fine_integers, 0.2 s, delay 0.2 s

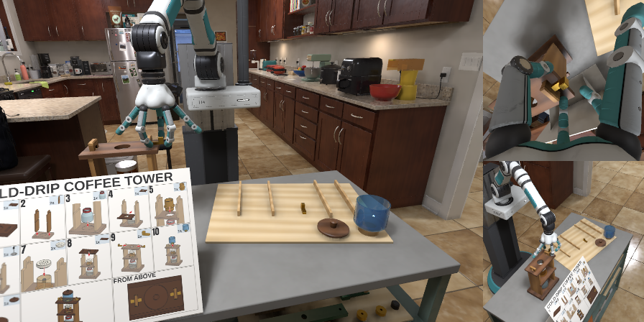R 610 -204 278, 0 -2 -100, 100 -4 0, 62, tips 0 -39 146, 108 -35 133, 23 32 146, -23 31 147, -113 -37 129. Base. Camera 1380 -133 502, -91 19 -37, 21 98 -2
60978,-20353,27811,22581,21613,-276,6230,0,-3933,14640,10819,-3543,13337,2286,3189,14633,-2284,3147,14656,-11301,-3698,12895,0,0,0

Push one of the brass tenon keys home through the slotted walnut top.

60979,-20526,30352,24131,19835,-177,6230,0,-3943,14638,11292,-3650,12884,2238,3170,14622,-2241,3108,14679,-11325,-3716,12872,-2,2,1
